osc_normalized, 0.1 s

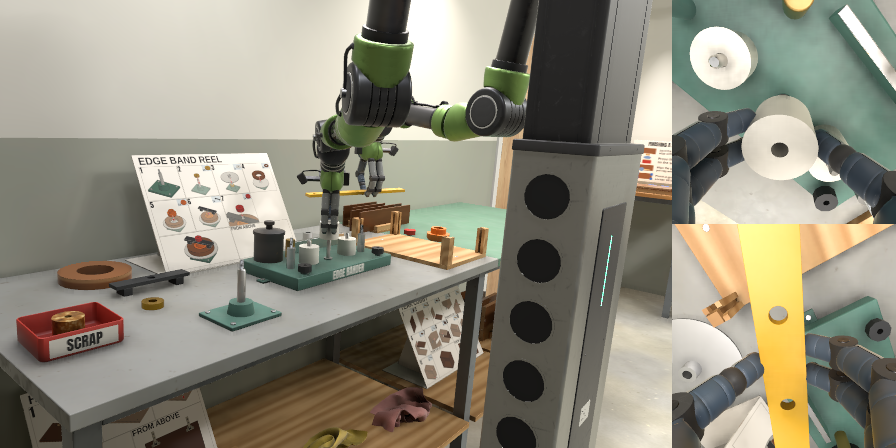R 540 -321 181, 0 0 -100, -93 37 0, 23, tips 0 -21 144, 12 20 146, -12 20 146. L 482 -102 116, 0 0 -100, 65 -76 0, 36, tips 0 26 144, 12 -27 146, -12 -28 146. Base. Camera -390 882 380, 64 -74 -19, -75 -66 5

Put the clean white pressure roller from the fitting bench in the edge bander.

[0.000, 0.000, 0.000, 0.000, 0.000, 0.000, 0.87, 0.000, 0.000, 0.000, 0.000, 0.000, 0.000, 0.000, 0.000, 0.000, 0.004, -0.001, -0.051, 0.000, 0.000, 0.000, 0.65, 0.000, 0.000, 0.000, 0.000, 0.000, 0.000, 0.000, 0.000, 0.000, 0.000, 0.000, 0.000]
